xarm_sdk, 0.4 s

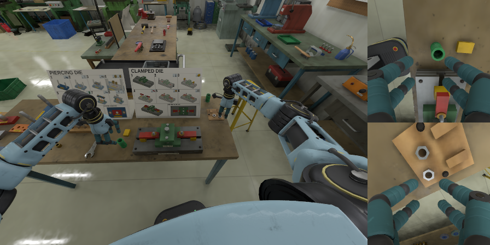R 549 -412 53, -6 -5 -100, 71 -70 0, 29, tips 19 -22 131, 19 22 131, -19 22 131, -19 -23 131. L 506 210 134, 1 -1 -100, 97 -26 1, 44, tips 19 30 130, 19 -30 131, -19 -30 131, -19 30 130. Base. Camera 126 -22 623, 59 -18 -79, -28 -96 0
right.set_servo_cartesian([548.5, -412.0, 53.0, -179.8, 4.6, 45.2])
right.set_gripper_position(219)
right.move_thumb(18.6, -22.5, 131.3)
right.move_index(18.6, 22.5, 130.9)
right.move_middle(-18.6, 22.2, 130.9)
right.move_ring(-18.6, -22.7, 130.7)
left.set_servo_cartesian([505.6, 210.2, 133.6, 179.4, 0.5, 75.1])
left.set_gripper_position(332)
left.move_thumb(18.7, 30.1, 130.5)
left.move_index(18.6, -29.8, 130.8)
left.move_middle(-18.6, -30.0, 130.6)
left.move_ring(-18.6, 29.9, 130.4)
base.move(0.0, 0.0, 0.0)

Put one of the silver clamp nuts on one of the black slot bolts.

right.set_servo_cartesian([548.8, -411.2, 21.6, -179.9, 4.6, 45.2])
right.set_gripper_position(222)
right.move_thumb(18.6, -22.9, 130.6)
right.move_index(18.6, 23.0, 130.5)
right.move_middle(-18.6, 22.5, 131.0)
right.move_ring(-18.6, -23.0, 130.8)
left.set_servo_cartesian([505.7, 210.3, 133.5, 179.5, 0.5, 75.1])
left.set_gripper_position(335)
left.move_thumb(18.7, 29.8, 130.5)
left.move_index(18.6, -30.2, 130.8)
left.move_middle(-18.6, -29.8, 130.7)
left.move_ring(-18.6, 29.8, 130.5)
base.move(0.0, -0.1, 0.0)
